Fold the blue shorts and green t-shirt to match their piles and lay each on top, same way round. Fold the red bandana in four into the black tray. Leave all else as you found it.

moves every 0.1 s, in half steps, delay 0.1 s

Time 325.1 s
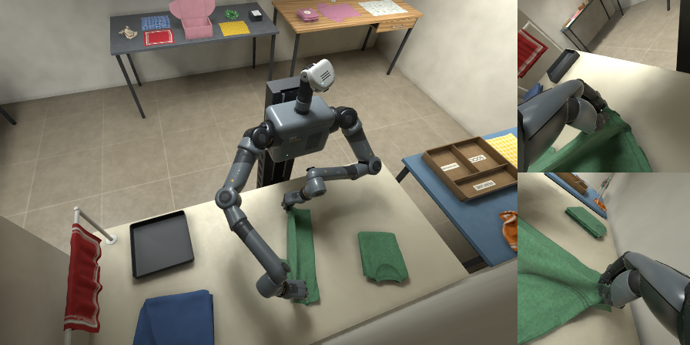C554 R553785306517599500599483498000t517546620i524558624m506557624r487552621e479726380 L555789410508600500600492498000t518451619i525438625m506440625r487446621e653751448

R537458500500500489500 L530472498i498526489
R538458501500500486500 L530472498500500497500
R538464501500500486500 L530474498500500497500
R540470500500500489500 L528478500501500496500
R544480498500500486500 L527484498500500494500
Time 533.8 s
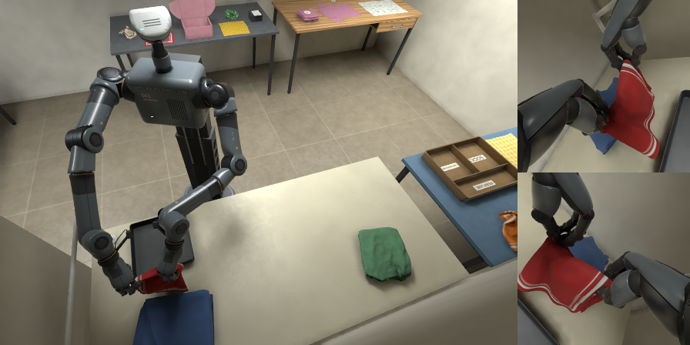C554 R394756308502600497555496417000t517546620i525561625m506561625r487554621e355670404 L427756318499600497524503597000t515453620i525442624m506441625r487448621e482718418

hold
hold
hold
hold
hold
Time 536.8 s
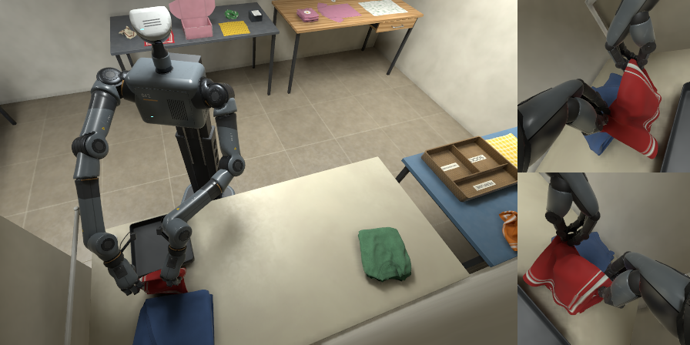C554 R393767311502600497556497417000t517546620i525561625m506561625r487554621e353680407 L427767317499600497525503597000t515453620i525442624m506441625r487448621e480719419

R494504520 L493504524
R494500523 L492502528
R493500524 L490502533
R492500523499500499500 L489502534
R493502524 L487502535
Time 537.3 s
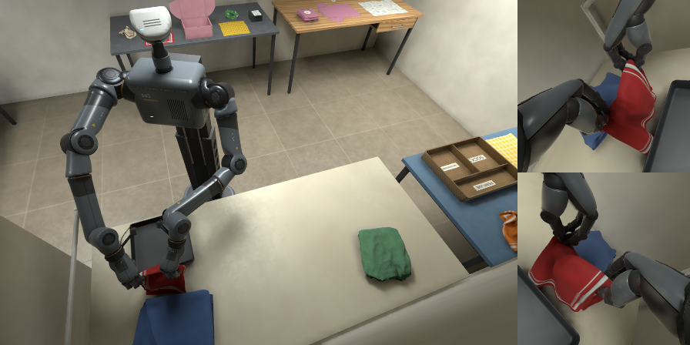C554 R391767316502600496556496417000t517546620i525561625m506561625r487554621e344674406 L424768325499600496525505597000t515453620i525442624m506441625r487448621e482723425

R492502526 L487502535
R490504527 L489502534499500499500
R492504526499500499500 L492504531
R493504527 L490504530497500500500
R492506528499500499500 L490506530497500500500
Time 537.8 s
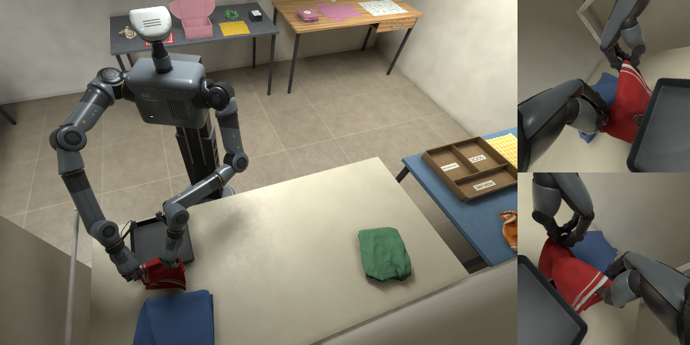C554 R389768323503600495556494417000t517546620i525561625m506561625r487554621e336671408 L422769334500600494525506597000t515453620i525442624m506441625r487448621e484727431

R492508528496500499500 L490508530497500500500
R490508530 L490508530496500499500
R492508531499500499500 L490508530
R492508531497500497500 L492508528499500499500
R493508524 L494508523499500499500
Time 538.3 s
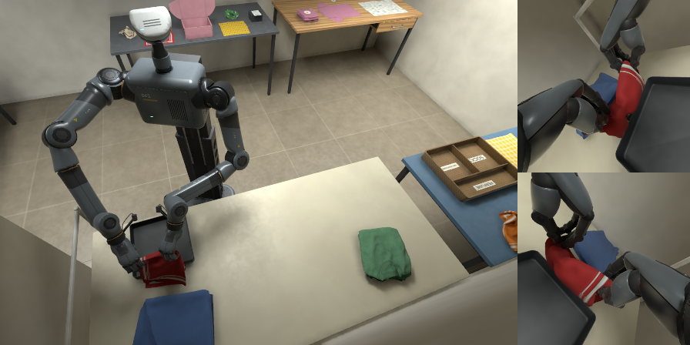C554 R386771331504600492556491417000t517546620i525561625m506561625r487554621e327672412 L419771342501600491525508596000t515453620i525442624m506441625r487448621e484730437

R493506516 L496506516
R497504509500500500500
hold
L500500500
L500500500
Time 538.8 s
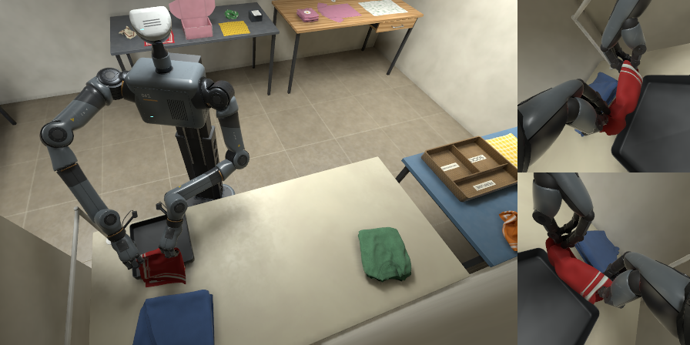C554 R386771333504600491555490417000t517546620i525561625m506561625r487554621e325673413 L418772344501600491525509596000t515453620i525442624m506441625r487448621e484731439

hold
hold
R497502506497500500500 L499500504497500500500
R496504513 L497502511
R494506520497500500500 L494506520496500499500e506502511
R492508526496500499500 L492508526496500499500
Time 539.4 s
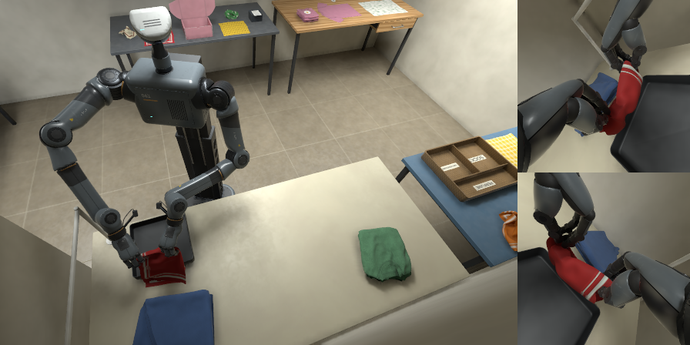C554 R385772336504599489555489418000t517546620i525561625m506561625r487554621e322674414 L418773346502599488525511596000t515453620i525442624m506441625r487448621e485731441

R493510530494500497500 L492510528496500499500
R490512530494500497500 L489510528494500500500
R492512528496500499500 L490512527494500500500
R493514527496500499500 L492512526494500497500
R493514527493500499500 L493514527494500497500
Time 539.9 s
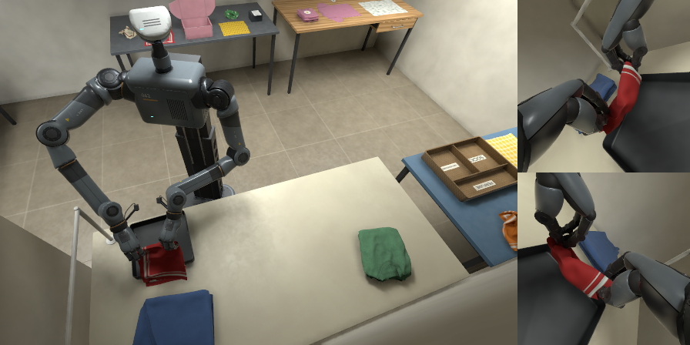C554 R382775343506599485555484418000t517546620i525561625m506561625r487554621e315680421 L415776354503599484525515596000t515453620i525442624m506441625r487448621e485733447

R493516527493498499500 L492514526496500499500
R492516526494498497500 L492516526496500499500
R493518524494500497500 L490518524493500499500
R492518523494502497500 L492520526493500499500
R493520524494500497500 L493520524493500499500
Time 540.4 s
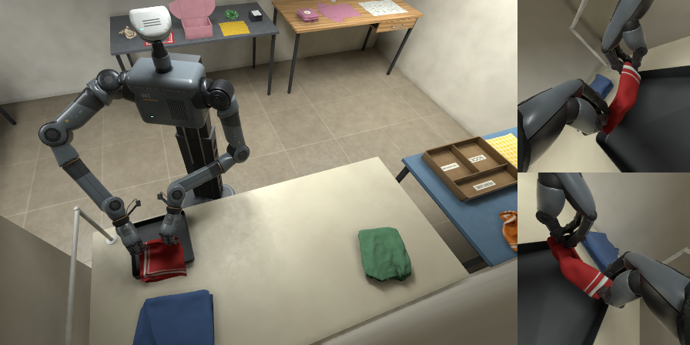C554 R380780350508597479555478419000t517546620i525561625m506561625r487554621e309689430 L413781360505597478525520595000t515453620i525442624m506441625r487448621e485735453

R494520525494500497500 L494520523493500499500
R493520524494500497500 L492520523494500497500
R494520523493500499500 L493522524494500497500
R494522523493500499500 L492520523493500499500
R494520523493498496500e495540542 L492520523493500499500t507472483
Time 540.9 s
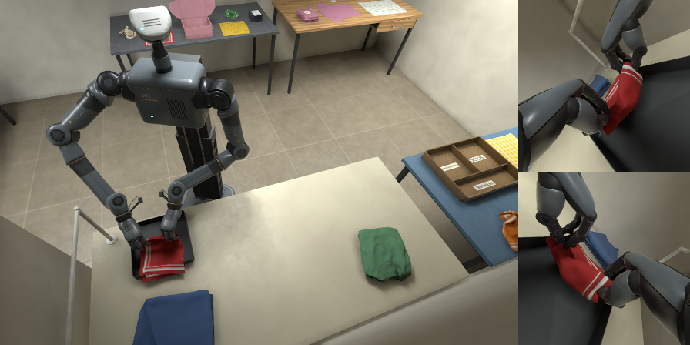C554 R378786356509596473554472421000t517546620i525562625m506561625r487554621e306700440 L411786366507596472526526593000t515453620i525442624m506441625r487448621e484736458

R494520523493498496500e499542547 L494522523493500499500e501502510
R493520521493500499500e503548554 L493520521493500499500
R496520521493500499500e510554561 L493522521494500497500
R499520521493500496500e517562568 L493522521493500499500
R497520520493500496500 L494522523493500499500
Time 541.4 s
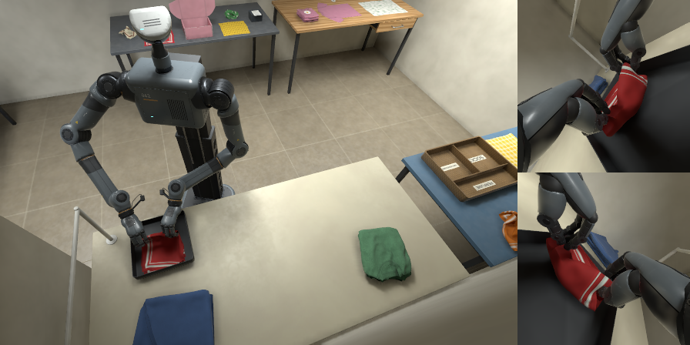C554 R377792362512594467554466423000t517546620i525562625m506561625r487554621e308713456 L409792372509593466526531591000t515453620i525442624m506441625r487448621e483737462

R497520520491500497500 L494522523494500497500
R494520520493500499500 L493522521494500497500
R490522521493500499500 L493522521493500499500
R490520518491502497500 L493522521493500499500
R492520520493502499500 L493522521493500499500
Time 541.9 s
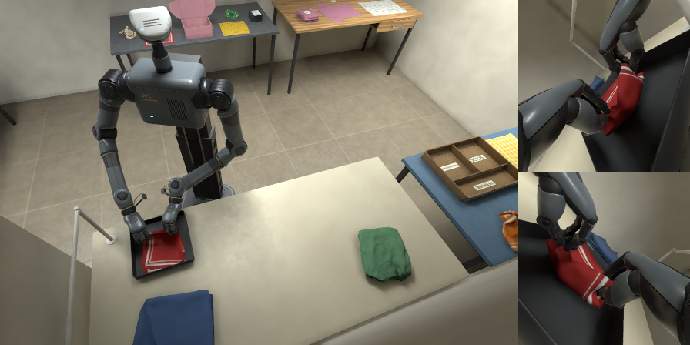C554 R374798368514591461553460426000t517546620i525562625m506561625r487554621e326732480 L407798378511591460527536589000t515453620i525442624m506441625r487448621e481738464

R493518518493500499500 L493520521494500497500
R493518516493500499500 L494518517496500499500
R496514513 L496514513497500500500
R499508507 L497508509
hold
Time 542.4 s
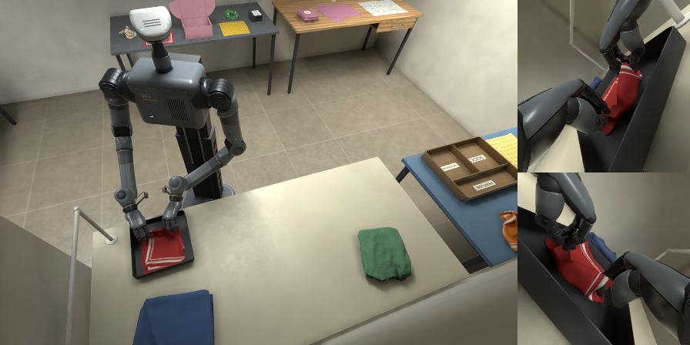C554 R373802372515589457553456427000t517546620i525562625m506561625r487554621e336736487 L406803382512589456527539588000t515453620i525442624m506441625r487448621e480738465

R500500500 L500500500
hold
hold
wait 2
R501498499
hold
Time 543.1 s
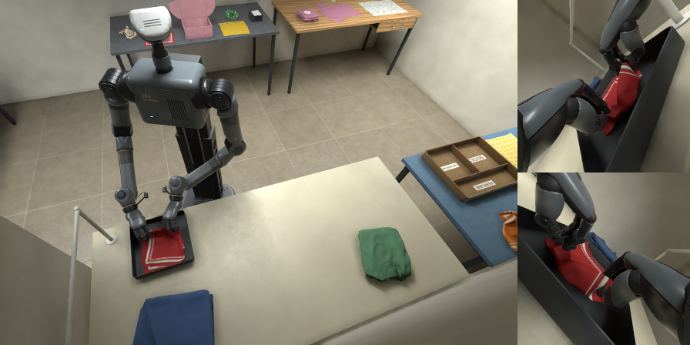C554 R373802372515589457553456427000t517546620i525562625m506561625r487554621e336736487 L406803382512589457527539588000t515453620i525442624m506441625r487448621e480738465

hold
hold
R501500501
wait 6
R500502503 L500500503
R497502506503500500500 L497502506503500500500
R497502509507500501500 L497502509507500501500
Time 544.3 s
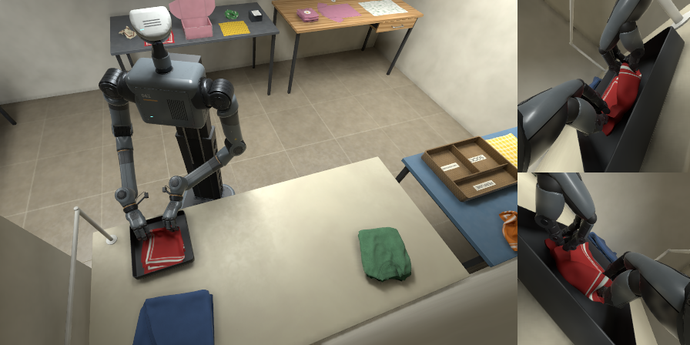C554 R373802373515590458553457427000t517546620i525562625m506561625r487554621e335735487 L406803383512590457527538588000t515453620i525442624m506441625r487448621e480738466

R497502511509500503500 L496500510509500503500
R497504511510502501500 L497502511509500503500
R497504511510502501500 L497504511509500503500
R497502511509500503500 L497502511509500503500
R496502513509498503500e453474476 L497500511509500503500
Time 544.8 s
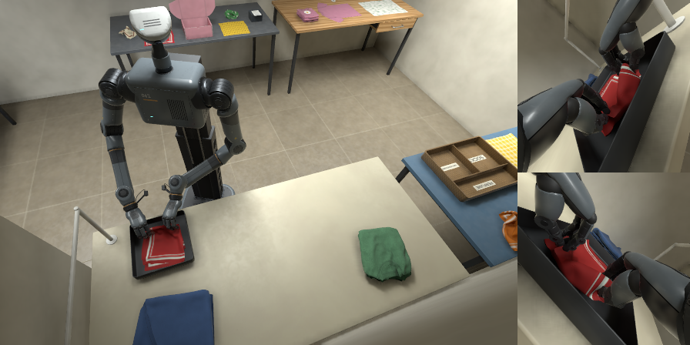C554 R372803376512593465553465423000t517546620i525562625m506561625r487554621e323731483 L405804386509593465527532591000t515453620i525442624m506441625r487448621e480738468

R496502513510498501500e450470471 L496502510509500503500
R494502511509500503500e449466464 L496502510509500503500
R496502510507500501500 L497502509507500501500
R496502507504500501500 L499502507504500501500
hold
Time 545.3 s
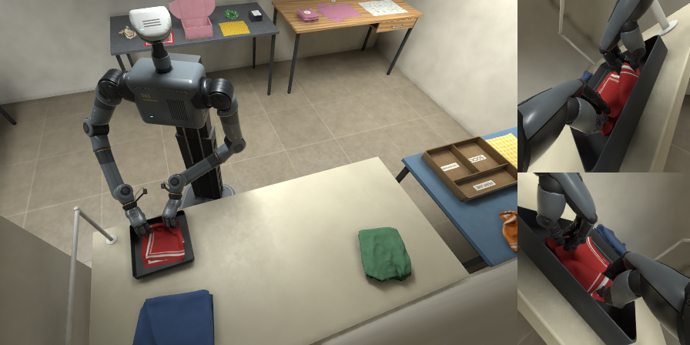C554 R371804378510595472554471421000t517546620i525562625m506561625r487554621e312723476 L404804389507596471526526593000t515453620i524442624m506441625r487448621e480738470

hold
hold
hold
R503492497499500499500 L500492497499500499500
R504484496496500499500 L501484496494500497500
R504478493491500497500 L501478493491500497500
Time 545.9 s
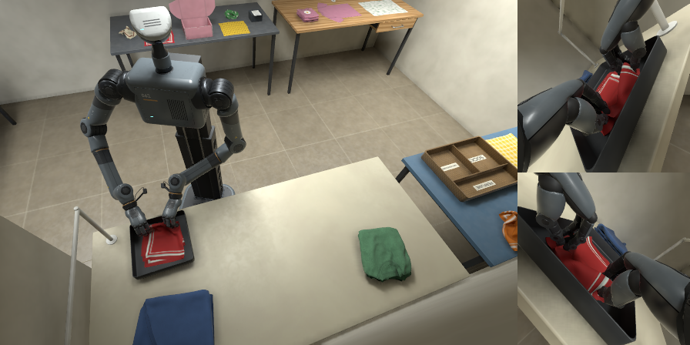C554 R371803378511595471554470421000t517546620i525562625m506561625r487554621e311722476 L404803389508595470526527593000t515453620i524442624m506441625r487448621e480738470

R504472490489500497500 L503474491490500496500
R503472491489500497500 L504472490489500497500
R504470487487500496500 L504472490489500497500
R503474486487500496500 L504474487487500496500
R504474484487500496500 L504476487486500494500
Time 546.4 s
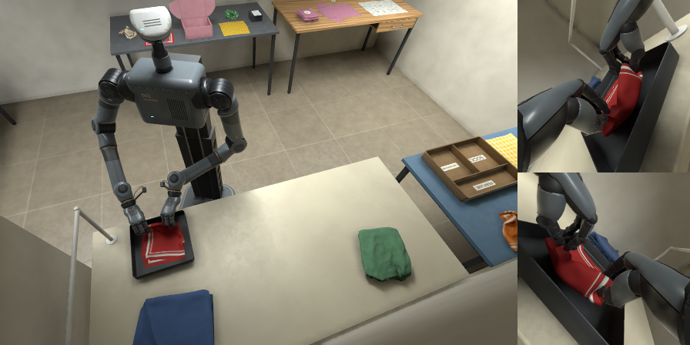C554 R372795375514591461553460425000t517546620i525562625m506561625r487554621e322730487 L405796386511591461527535590000t515453620i524442624m506441625r487448621e482738469

R506474486484500496500 L504476487484500496500
R506474486483500494500 L506476486484500496500
R506474483483500494500 L506476486483500494500e507498484
R506474483483500494500 L504476484483500494500
R504478482483502494500 L506478480483500494500
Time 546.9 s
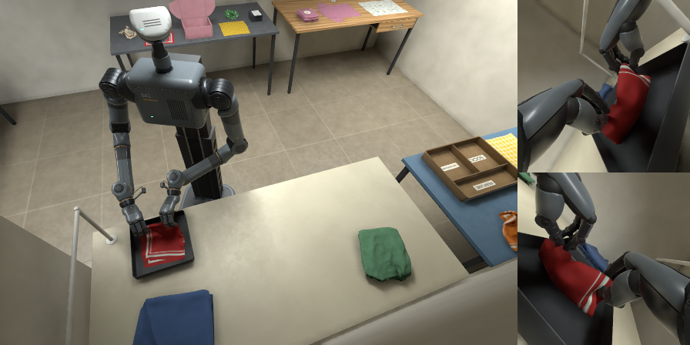C554 R374788371518584448551447432000t517546620i525562625m506561625r487554621e337735492 L406788381515584447529547583000t515453620i524442624m506441625r487448621e483737466

R506480480483502494500 L506480480483500494500
R507478482483500494500 L507480482483500494500
R507478482483500494500e530506493 L507480482483500494500
R507482479484500496500e520504489 L506482480484500496500
R508484477484500496500e520504486 L506484480484500496500
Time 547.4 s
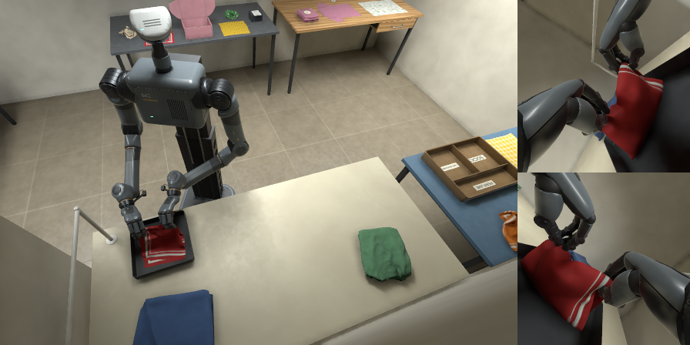C554 R375782365522573436548434442000t517546620i525562625m506562625r487554621e348738491 L408782375519573435532558575000t515453620i524442624m506441625r487448621e484737462

R507484476484502496500e524504484 L508484477486500494500
R507484476484502496500e521504481 L508486477486500494500
R508486477486500494500e515504479 L508486474484500496500
R510486476486500494500 L507488476484500496500
R506492480489500497500 L506492480489500497500
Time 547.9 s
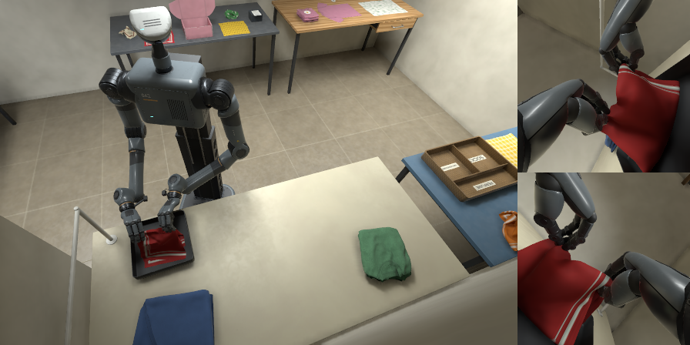C554 R378777358525562426544424452000t517547620i525562625m506562625r487554621e354739486 L410778369522562425535567566000t515453620i524442624m506441625r487448621e485736457

R503494486491500497500 L506494486491500497500
R501496493
hold
hold
hold
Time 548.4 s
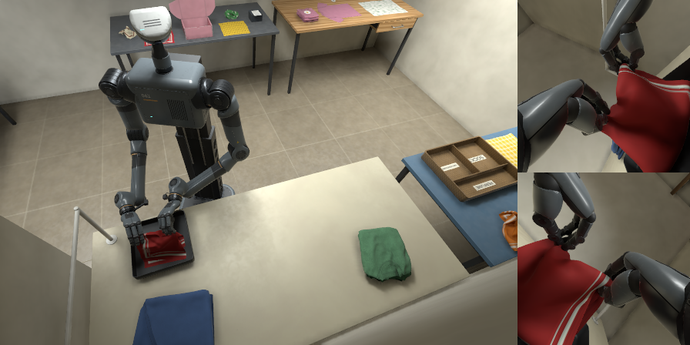C554 R379776355526558423543421455000t517547620i525562625m506562625r487554621e355739484 L411776366523558422536570562000t515453620i524442624m506441625r487448621e485736456

hold
hold
hold
R497500500
hold
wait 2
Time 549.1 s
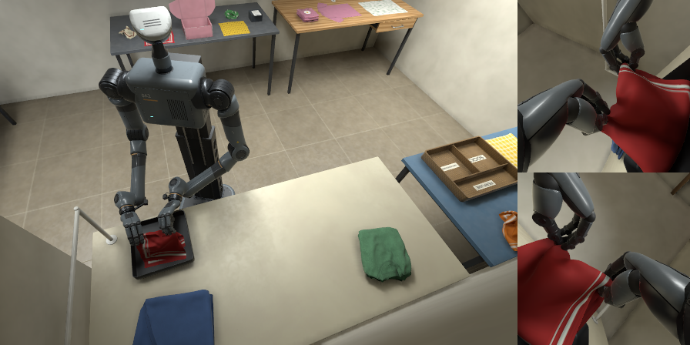C554 R378776355526558423543421455000t517547620i525562625m506562625r487554621e355739484 L411776366523558422536570562000t515453620i524442624m506441625r487448621e485736456

hold
R501490499 L500490497
R503478497e484498504 L501478496
R504468493e475498503 L503468491
R504462490 L506462489
R506462486 L506462486
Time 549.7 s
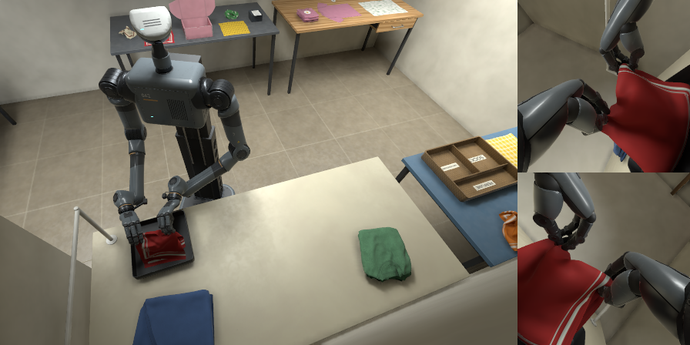C554 R379771354526558423543421455000t517547620i525562625m506562625r487554621e351739484 L411771365523558422536570562000t515453620i524442624m506441625r487448621e486735456

R507464484 L507464484
R508466483497498500500 L507466482
R507470482 L507470479
R507474479 L507474479
R507474476 L507476476
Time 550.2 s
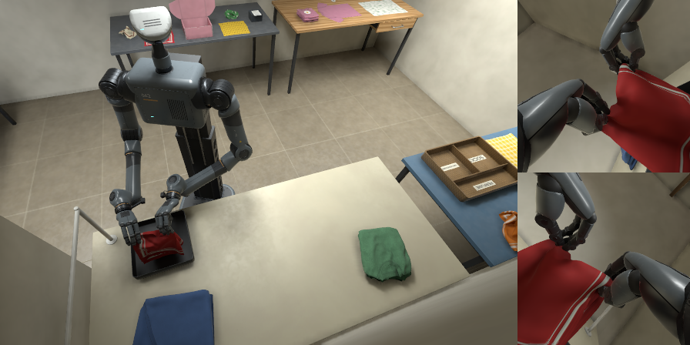C554 R381762349526557422543421456000t517547620i525562625m506562625r487554621e348738480 L413762360523558422536569562000t515453620i524442624m506441625r487448621e488735455

R507476473 L508476472
R511476469 L511476469
R513480467 L511478466
R513482465 L511482463
R511486463 L511488463
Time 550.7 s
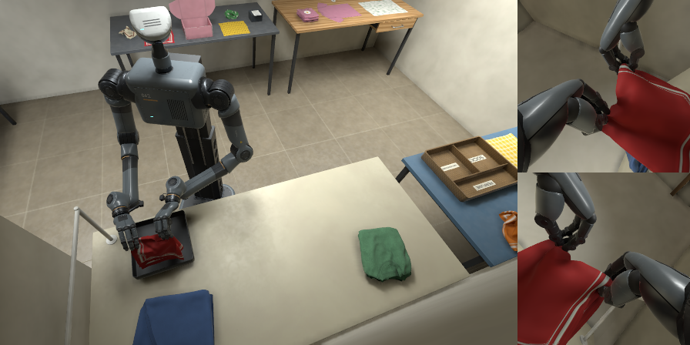C554 R383755341527557422543421457000t517547620i525562625m506562625r487554621e347738472 L416756351523558422536570562000t515453620i524442624m506441625r487448621e489733450

R511490463 L511492463
R513496462 L513494462e503490475
R512498459 L514498460e503490472
R514502457 L514504457
R514504457 L515504456
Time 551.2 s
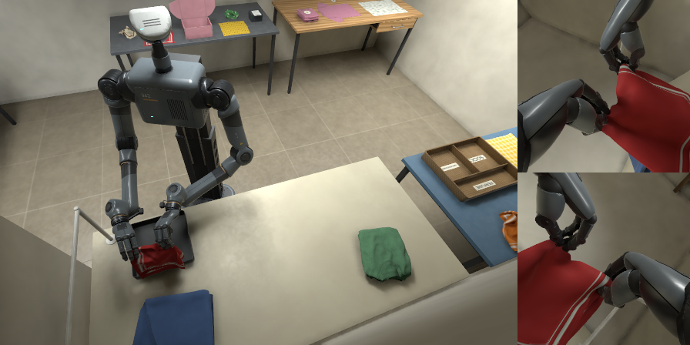C554 R387754330527557422543421457000t517547620i525562625m506562625r487554621e350736460 L419754340523558422536570562000t515453620i524442624m506441625r487448621e489731444

R511504463 L511504463
R507506473 L508508474
R504512484 L506514486
R503520494 L503522494
R501532499501502501500 L499532499
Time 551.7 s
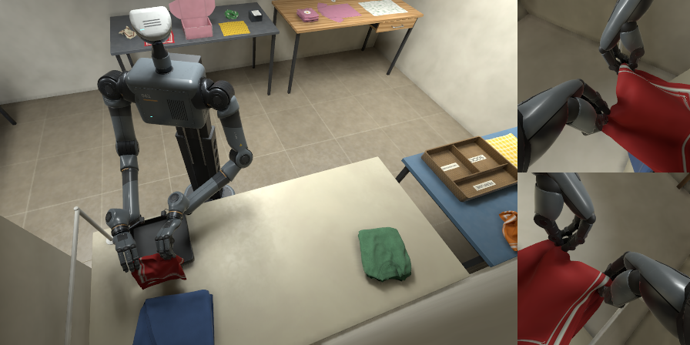C554 R389757322527557422543421457000t517547620i525562625m506562625r487554621e355733453 L422757332523558422535570562000t515453620i524442624m506441625r487448621e488730440

R500540497 L500540500
R500536497 L500536500
R499526499 L500526497
R499514501 L500514500
R500504503
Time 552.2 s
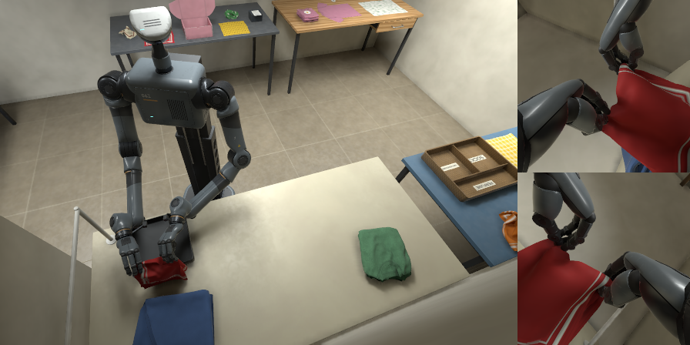C554 R390765321526558423543421456000t517547620i525562625m506562625r487554621e358733451 L422766332523558422536570562000t515453620i524442624m506441625r487448621e486730439

hold
hold
hold
hold
hold
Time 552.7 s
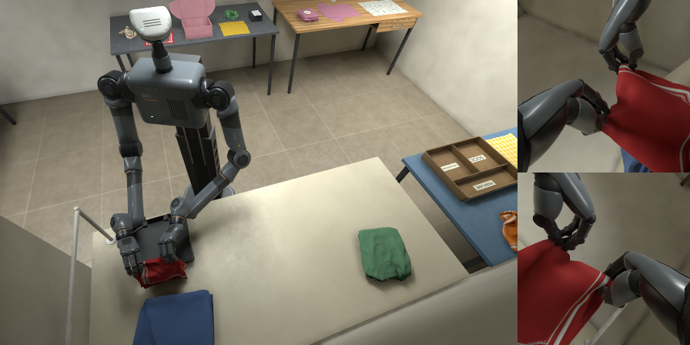C554 R390765322526558423543421456000t517547620i525562625m506562625r487554621e358733451 L422766332523558422536570562000t515453620i524442624m506441625r487448621e486730439

hold
hold
R500500500
hold
hold
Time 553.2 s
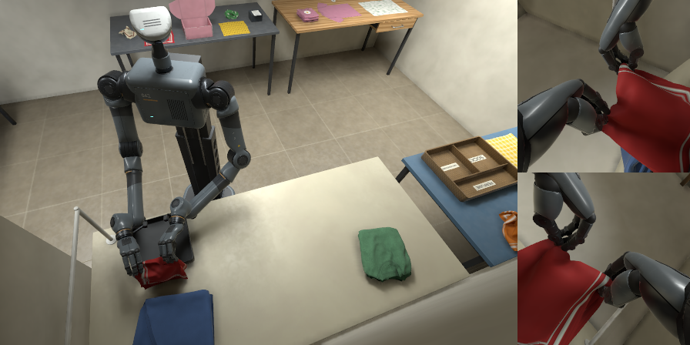C554 R389766322526558423543421456000t517547620i525562625m506562625r487554621e358733451 L422766332523558422536570562000t515453620i524442624m506441625r487448621e486730439

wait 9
R497502506 L497502506499500499500
R496506513 L496506513
R493510521497500500500 L494510520
R492510526 L492510526
R492512526 L492512528
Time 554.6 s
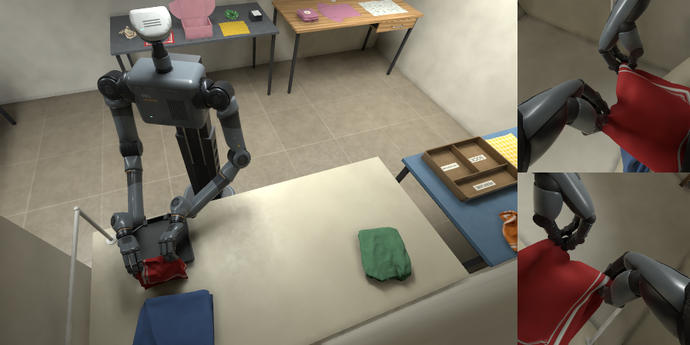C554 R388767325526557422543421457000t517547620i525562625m506562625r487554621e358734455 L421768335523558422536570562000t515453620i524442624m506441625r487448621e486731441

R492512526 L493512527497500500500
R492514526499498499500 L492512526
R493512524 L492514526
R492514526 L492514526
R492512526 L492512526499500499500
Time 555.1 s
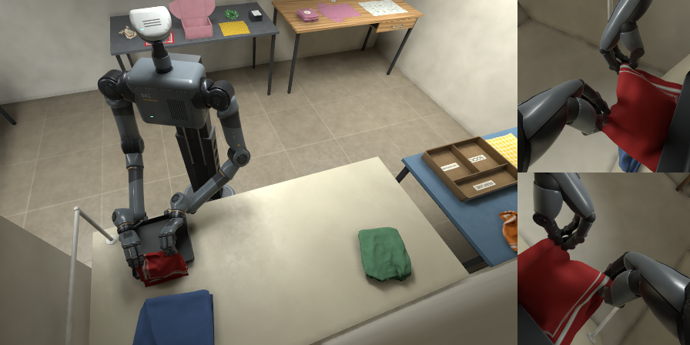C554 R386771332527556422543420458000t517547620i525562625m506562625r487554621e357736461 L419771342523557421536570561000t515453620i524442624m506441625r487448621e486733445

R490512527499500499500 L492512526
R492512526 L492512526
R492512526 L493514527
R492514526497500500500 L493514527
R492514526 L492512526497500500500
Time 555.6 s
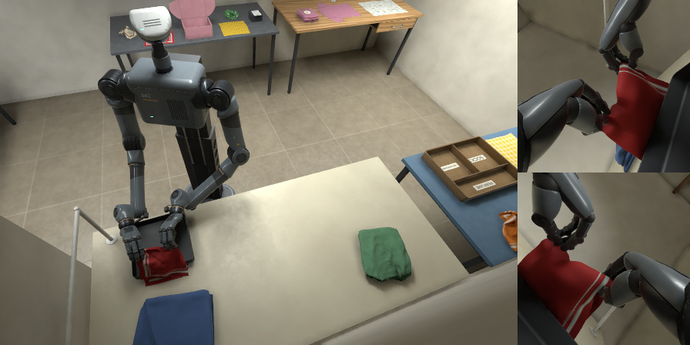C554 R384774339527555421543420458000t517547620i525562625m506562625r487554621e356738468 L417775350524556421537571561000t515453620i524442624m506441625r487448621e485734448

R492514526 L492512526
R492514526 L492514526
R492514526 L492514526
R493514524499500499500 L492514526
R493516524 L493516524499500499500
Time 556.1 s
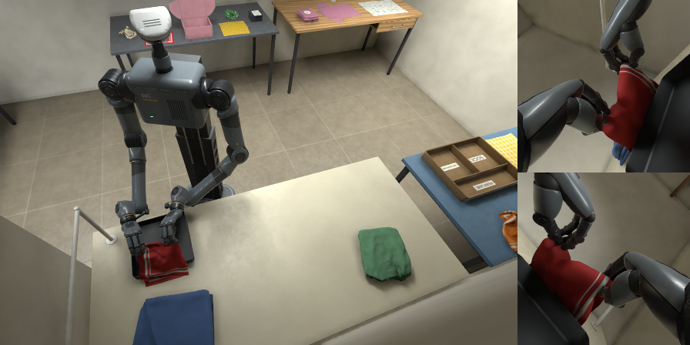C554 R381778346527554421543419459000t517547620i525562625m506562625r487554621e356738473 L414779357524555420537571560000t515453620i524442624m506441625r487448621e483735451

R492518523 L492518523
R492518523 L492518523
R492518523 L492518523
R493518521497500500500 L493518524499500501500
R493520524 L494518523
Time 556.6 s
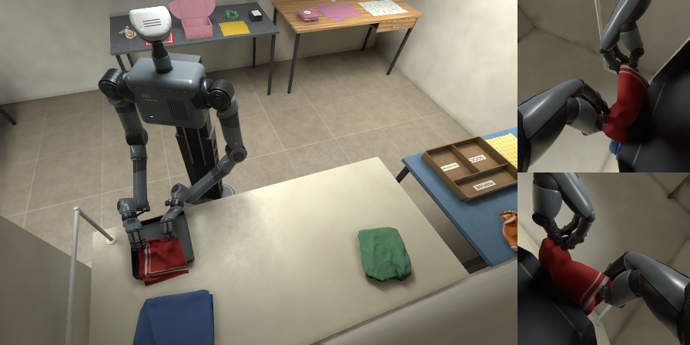C554 R379783352527554420542419460000t517547620i525562625m506562625r487554621e356739477 L412784363524554419537572559000t515453620i524442624m506441625r487448621e481736453

R494518523 L493516521499500499500
R493516521e507500510 L492518523
R492518523 L492518523
R492520523 L494518523
R492518523 L493518524
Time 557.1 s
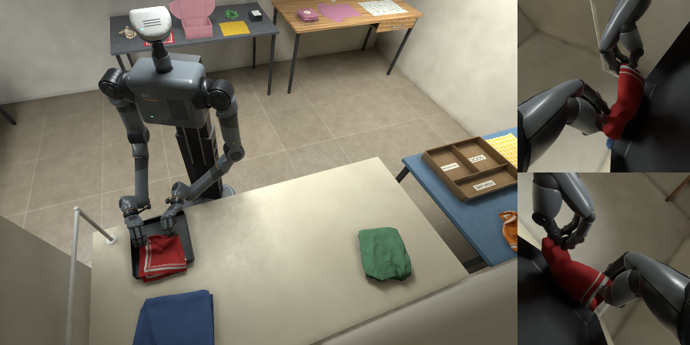C554 R377788359527553420542419460000t517547620i525562625m506562625r487554621e358739480 L410789369524553419537572558000t515453620i524442624m506441625r487448621e478737455

R492518523 L493518524
R492518523 L492516523
R493516524 L492516523
R493516524 L493516524
R493514524 L493514524
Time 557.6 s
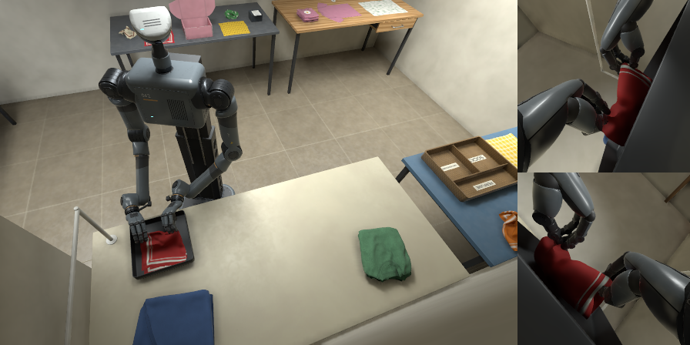C554 R375793365527553420542419460000t517547620i525562625m506562625r487554621e357739484 L408793376524553419537572558000t515453620i524442624m506441625r487448621e475738458

R493514524 L493514524
R493510518 L494510520
R496506513 L496506513
R499504507 L497502506
hold
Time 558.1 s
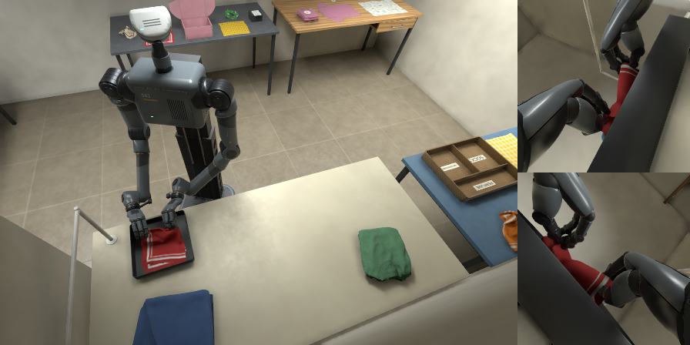C554 R373796371527553420542418460000t517547620i525562625m506562625r487554621e357739486 L407796381524553419537572558000t515453620i524442624m506441625r487448621e474738459

L500500500
hold
hold
R499498504503500500500 L499500504503500503500
R497498509507500501500 L496500507507498504500
R499500510510500501500e486498520 L496500510509498503500
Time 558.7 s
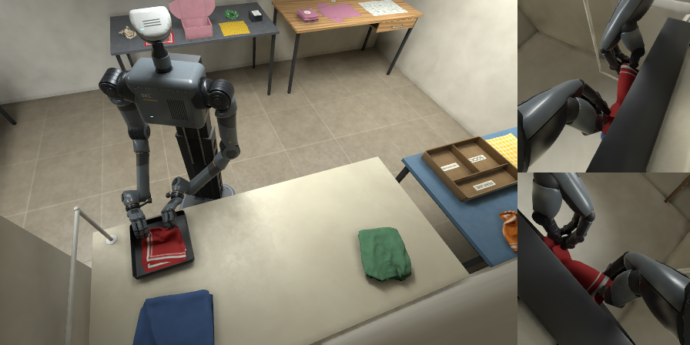C554 R373796371527555421543420458000t517547620i525562625m506562625r487554621e356739488 L406797382524556421536571561000t515453620i524442624m506441625r487448621e474738460

R500500508507500501500t505527484i498475489e482498518 L496500510509500503500t507472484i498522490
R499500507504500501500t504519490i498480492m500488495r500501500 Lt505481490i499517493m500510495r500498500
Rt501501499i499490497m500494497r500505500 L500498503t503498499i499506498m500504498r500495500
R500496500501500501500t500486503i500500499m500501499r499509500 L500494503501500501500t502515503i500496500m500497500r499492499
R500492503504500501500t500486503i500499499m500499499r499506500 L499492501503500503500t502513504i500498501m500499500r499494500
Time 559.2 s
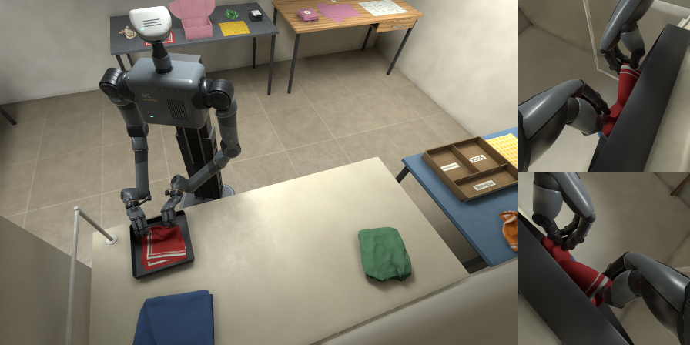C554 R373796373526559424544422455001t517543621i525560625m506561625r486558621e354738491 L406796384523560423535569564000t516456621i524442624m506441624r487443621e475738462

R499492504504500501500t500480503i501507500m500506500r499508500e487496513 L500492503504500501500t502520503i501491500m500493500r499491500
R499492504504500501500t500491501i500503500m500502500r500502500e487496513 L500492506504500501500t500508501i500496500m500497500r500496500
R497492506504500501500t500492500i501507500m500507500r499507500e486498514 L500492506504500501500t500508500i501493500m500493500r499492500
R500490508504500501500t500499500i500502500m500502500r500503500e486496517 L497490506504500501500t499500500i500499500m500498500r500498500
R499490510504500501500t500494500i501508500m500508500r499508500e487494518 L496490510504500501500t500505500i501494500m500493500r499493500
